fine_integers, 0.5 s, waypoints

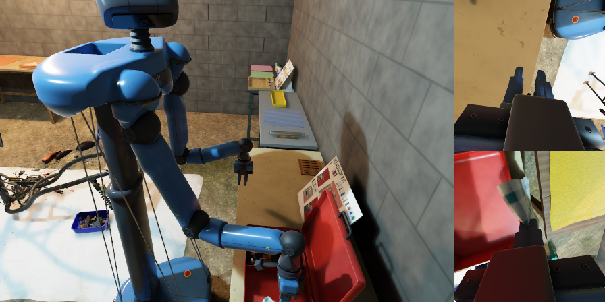R 539 -430 134, -1 -24 -97, 0 -97 24, 4. L 390 240 92, 0 0 -100, -100 2 0, 22. Base. Camera 386 -935 980, -6 86 -51, 100 8 2
53945,-42966,13393,28973,-33,-82,372,38976,24021,9163,21914,-22443,8,2211,0,0,0

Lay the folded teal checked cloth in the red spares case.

53945,-30481,6719,26352,6,-66,526,38960,24020,9166,21927,-22457,43,2211,-16,-11,-3
